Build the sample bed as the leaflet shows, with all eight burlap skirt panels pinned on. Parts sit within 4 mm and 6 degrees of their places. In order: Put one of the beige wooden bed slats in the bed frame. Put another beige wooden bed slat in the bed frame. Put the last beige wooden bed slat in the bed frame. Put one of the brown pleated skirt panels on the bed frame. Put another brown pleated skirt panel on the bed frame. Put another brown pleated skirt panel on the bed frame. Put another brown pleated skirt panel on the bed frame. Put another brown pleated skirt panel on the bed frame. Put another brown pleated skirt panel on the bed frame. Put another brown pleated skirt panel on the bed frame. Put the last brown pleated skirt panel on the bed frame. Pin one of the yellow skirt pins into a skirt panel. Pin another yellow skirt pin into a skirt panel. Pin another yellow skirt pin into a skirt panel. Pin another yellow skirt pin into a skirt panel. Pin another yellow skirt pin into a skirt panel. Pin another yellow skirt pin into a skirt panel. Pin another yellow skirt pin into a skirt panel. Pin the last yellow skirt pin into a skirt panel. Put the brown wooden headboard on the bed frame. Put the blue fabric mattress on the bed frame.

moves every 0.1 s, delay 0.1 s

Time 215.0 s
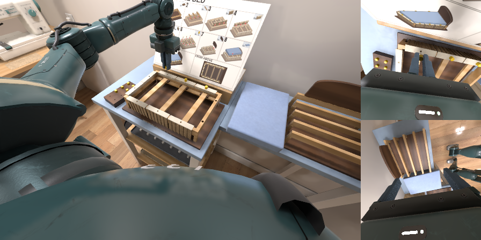C552 R623531310500600500448500414110e605487238 L486586394500600500584500446010e433541341 E531552

hold
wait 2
L499501500
hold
hold
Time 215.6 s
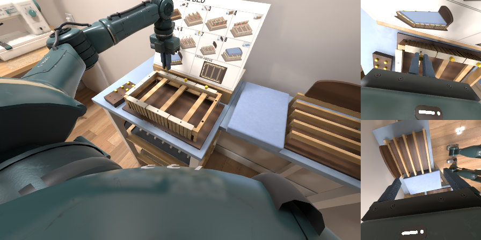C551 R623531310500600500448500414110e605487238 L485586394500600500584500446010e433541341 E531552

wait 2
L500502500
L500504501
L500505501
L500505500
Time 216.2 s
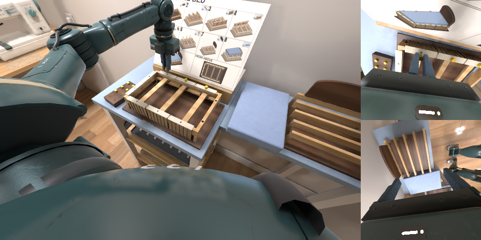C551 R623531310500600500448500414110e605487238 L485587395500600500584500446010e433542340 E531552

L500505500
L500505500
L500505501
L500507500
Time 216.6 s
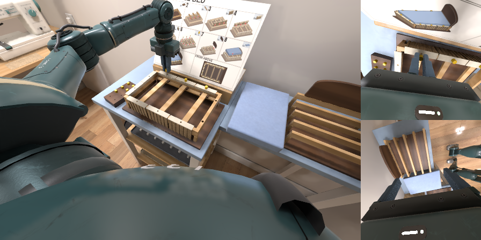C551 R623531310500600500448500414110e605487238 L485589395500600500584500446010e433542340 E531552

L500500500
hold
hold
L500500500
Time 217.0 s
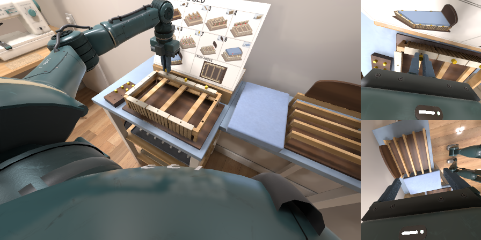C552 R623531310500600500448500414110e605487238 L485589394500600500584500446010e433542340 E531552

hold
hold
L500495500
L500491500
hold
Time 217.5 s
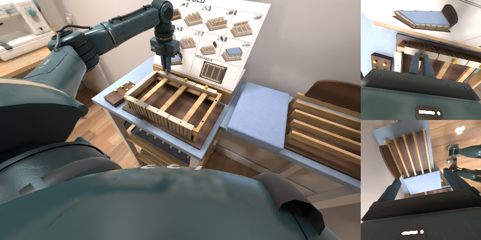C552 R623531310500600500448500414110e605487238 L485588395500600500584500446010e433542340 E531552

hold
L500500500
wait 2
L501502500
L501505500
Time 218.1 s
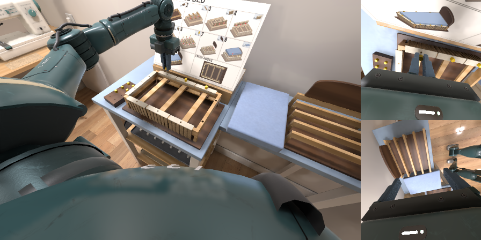C551 R623531310500600500448500414110e605487238 L485586395500600500584500446010e433542341 E531552

L500506500
L500506500
L500506500
L500506500
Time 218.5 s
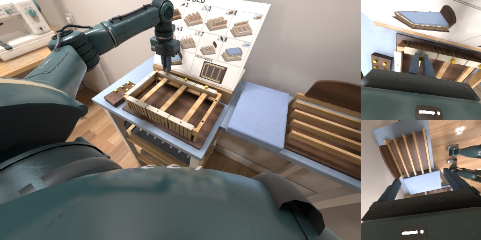C552 R623531310500600500448500414110e605487238 L485588395500600500584500446010e433543340 E531552

L500506500
L500505500
L500505500
L500506500
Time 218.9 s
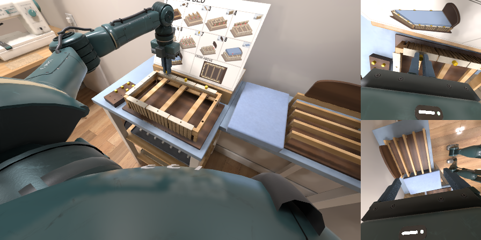C551 R623531310500600500448500414110e605487238 L486591395500600500584500446010e433544340 E531552

L500506500
L500505500
L500503500
hold
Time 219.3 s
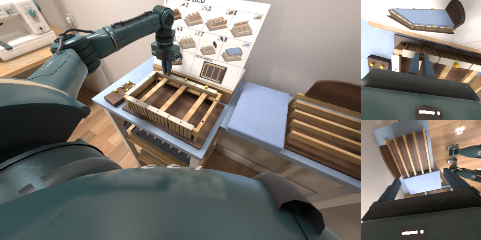C551 R623531310500600500448500414110e605487238 L486593395500600500584500446010e433544340 E531552

hold
L500502500499500500514
hold
hold
hold
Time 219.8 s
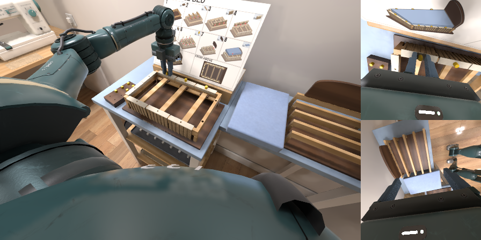C551 R623531310500600500448500414110e605487238 L486593395500600500584500446024e433545340 E531552

hold
hold
hold
L499491501
L496481500500500500500
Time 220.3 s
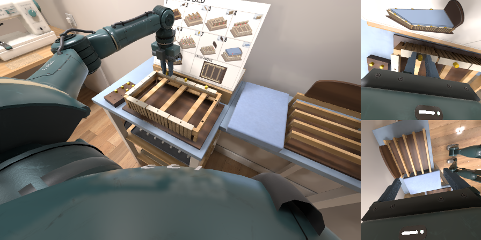C551 R623531310500600500448500414110e605487238 L486593395500600500584500446024e433545340 E531552

L487477497
L475482494
L461489491
L452496488
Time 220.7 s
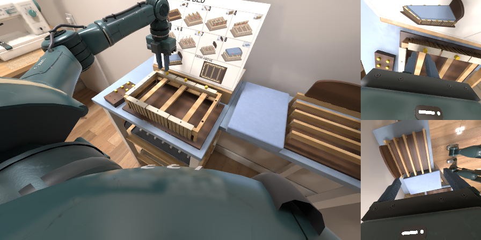C551 R623531310500600500448500414110e605487238 L480586393500600500584500446024e428542339 E531552

L447499487500500500500
L447499487
L448499487
L449500487
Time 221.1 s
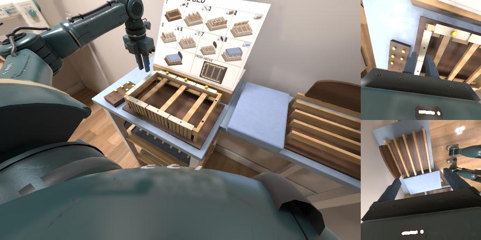C551 R623531310500600500448500414110e605487238 L459585388500600500584500446024e411541331 E531552

L451502488
L455505489500501501500
L462511491
L468517492
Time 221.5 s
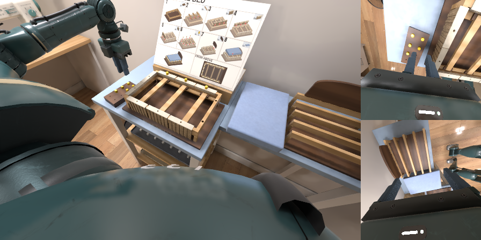C551 R623531310500600500448500414110e605487238 L439586383500600500584500446024e398538320 E531552

L474524494
L481528495
L489530497
L495526499
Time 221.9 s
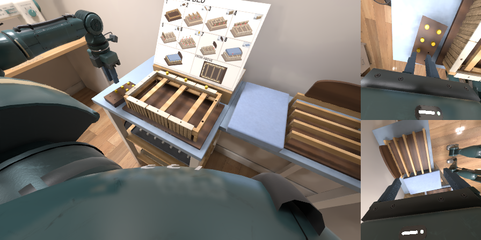C551 R623531310500600500448500414110e605487238 L427595380500600500584500446024e392537313 E531552

L498516500
L500506500
hold
hold
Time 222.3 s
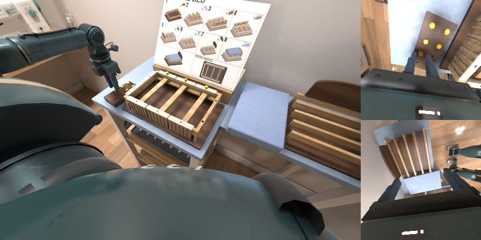C552 R623531310500600500448500414110e605487238 L426603380500600499584500446024e392537313 E531552

hold
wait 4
L500505500
L500510500
L499513500
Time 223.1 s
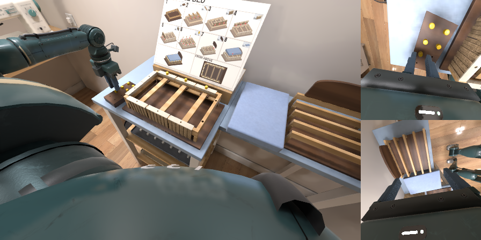C551 R623531310500600500448500414110e605487238 L426604380500600500584500446024e392537313 E531552

L499512500
L500508500
hold
hold
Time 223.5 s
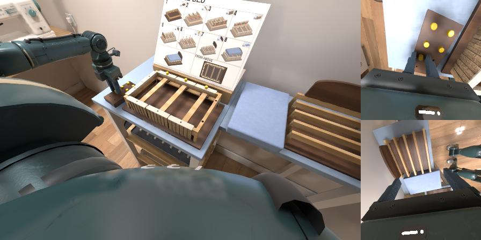C552 R623531310500600500448500414110e605487238 L426608380500600499584500446024e393538314 E531552

hold
L500500499501500500476
hold
L500500500500500500500
hold
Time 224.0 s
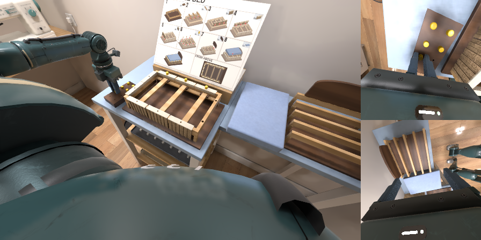C551 R623531310500600500448500414110e605487238 L426608380500600500584500446011e392538313 E531552

hold
hold
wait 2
L500487500
L500472500
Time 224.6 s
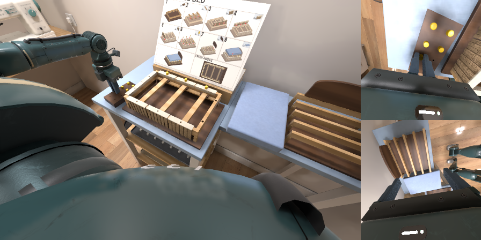C551 R623531310500600500448500414110e605487238 L426608380500600500584500446010e392538314 E531552

L502459498
L506455495
L513459490
L521467485
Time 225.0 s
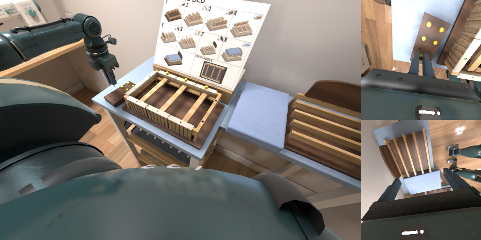C551 R623531310500600500448500414110e605487238 L427593379500600500584500446010e391536312 E531552

L530477478
L537485473
L542492470
L544498468
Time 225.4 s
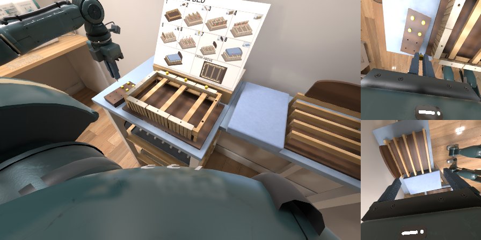C551 R623531310500600500448500414110e605487238 L439582370500600501584501446010e391535312 E531552

L545501467
Re500500499 L545501467e511502513
L546500467
L546499467
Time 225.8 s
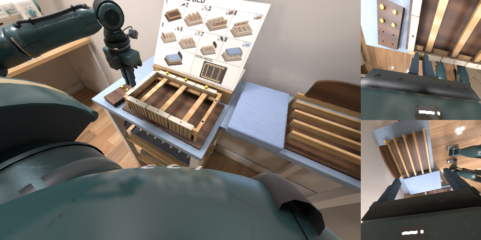C551 R623531310500600500448500414110e605487238 L457582357500600500584500446010e394537316 E531552

L545501466
L545501467
L546500467
L546500467e538505527
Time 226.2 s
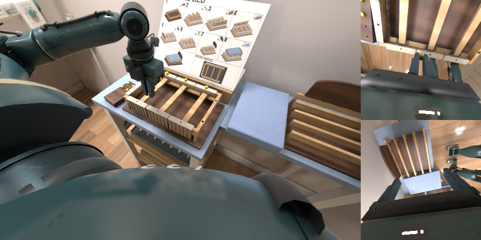C551 R623531310500600500448500414110e605487238 L477581343499600500584501445010e404539326 E531552

L545502467
L542505468499499499500
L532512476
L519517486
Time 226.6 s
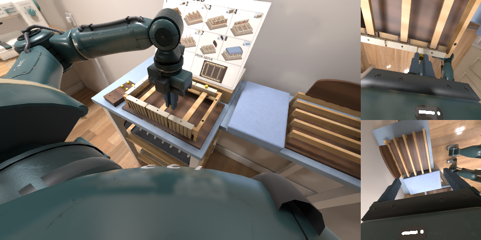C552 R623530310500600500448500414110e605487238 L495581329499600500584501446010e421541336 E531552

L508512494
hold
L500500500
hold
